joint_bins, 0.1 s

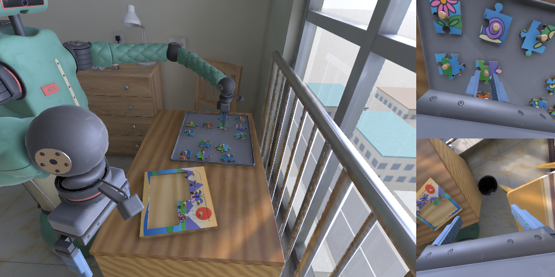R joints 107 63 -95 80 -84 101 -162, 827 -595 325, 0 0 -100, 0 -100 0, 110. L joints 84 51 -92 90 -94 83 -132, 854 345 45, 0 0 -100, 15 -99 0, 25. Torso joints 563. Base. Camera 1053 -780 702, -21 80 -56, 96 26 2

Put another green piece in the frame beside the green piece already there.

128 128 128 128 128 128 128 255 127 128 128 127 127 127 128 59 128 128 128 128
